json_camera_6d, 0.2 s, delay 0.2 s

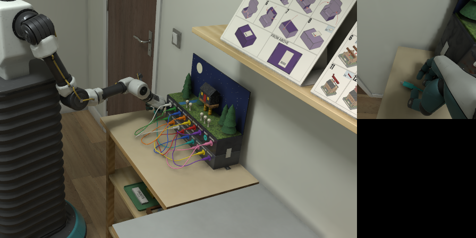R -119 -45 2262, -17 58 80, 97 -4 24, 11, tips 17 28 107, 18 66 108, 6 44 74, -10 41 66, -22 39 60. Base. Camera 1067, 8 -88 -47
{"arm": {"position": [-0.119, -0.045, 2.262], "rotation": [-0.171, -0.814, 0.555, 0.971, -0.042, 0.237], "gripper": 0.011, "thumb": [0.017, 0.028, 0.107], "index": [0.018, 0.066, 0.108], "middle": [0.006, 0.044, 0.074], "ring": [-0.010, 0.041, 0.066], "little": [-0.022, 0.039, 0.060]}, "base": [0.000, 0.000, 0.000]}

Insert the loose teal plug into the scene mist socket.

{"arm": {"position": [-0.117, -0.029, 2.287], "rotation": [-0.171, -0.814, 0.555, 0.971, -0.042, 0.237], "gripper": 0.012, "thumb": [0.017, 0.028, 0.107], "index": [0.017, 0.066, 0.108], "middle": [0.006, 0.043, 0.074], "ring": [-0.010, 0.041, 0.066], "little": [-0.021, 0.039, 0.060]}, "base": [0.000, 0.000, 0.000]}
